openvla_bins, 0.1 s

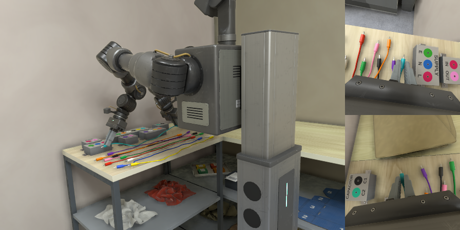R 27 54 1528, 39 68 62, 81 7 -59, 10. L -303 131 1194, -40 90 -18, -61 -12 78, 10. Base. Camera 380, -5 -98 -18

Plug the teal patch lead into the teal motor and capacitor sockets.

129 115 120 116 129 134 0 135 114 128 135 127 118 1 128 128 128
